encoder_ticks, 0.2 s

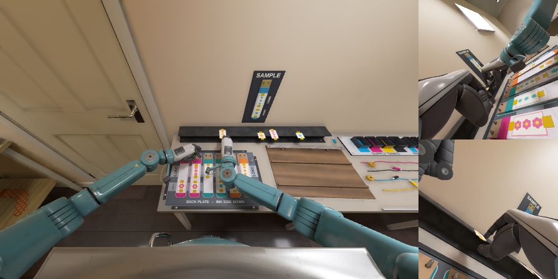R joints 30 12 -66 71 114 58 -67, 566 -74 65, 76 0 -65, 64 -12 76, 9, tips 15 29 124, 15 64 126, 6 44 74. L joints 29 32 -52 83 -66 22 101, 479 50 66, 29 -51 -81, -41 70 -59, 0, tips 21 -44 80, 18 -48 125, 6 -43 75. Torso joints 425. Base. Head 0 50. Camera 111 0 628, 64 0 -77, 0 -100 0
2385,2187,1294,2851,3347,2709,1282,9,15,29,124,15,64,126,6,44,74,2374,2408,1453,2989,1296,2299,3196,0,21,-44,80,18,-48,125,6,-43,75,425,0,0,2048,2049,2617

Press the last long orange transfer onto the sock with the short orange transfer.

2384,2188,1294,2854,3347,2710,1281,9,15,29,124,15,64,126,6,43,74,2374,2408,1453,2989,1296,2299,3196,0,21,-45,80,17,-48,124,6,-44,75,425,0,0,2048,2048,2616
